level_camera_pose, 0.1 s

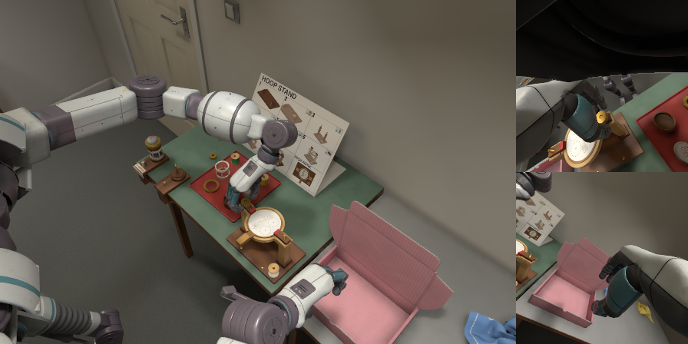R 111 840 369, 31 94 15, 70 -33 64, 56, tips 21 20 153, 30 96 155, 6 96 154. L -65 987 755, -2 100 -1, 77 2 64, 36, tips 21 -30 154, 33 -86 154, 9 -86 154. Base. Camera 1164, -2 75 66, 100 3 0
R528710342531594515570467564056t500500500i500500500m500500500 L484747439498600499577502564036t500500500i500500500m500500500 B500500500

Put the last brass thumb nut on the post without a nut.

R528710342531594515570467564055m500499500 L483742439498600499576502565037i500499500
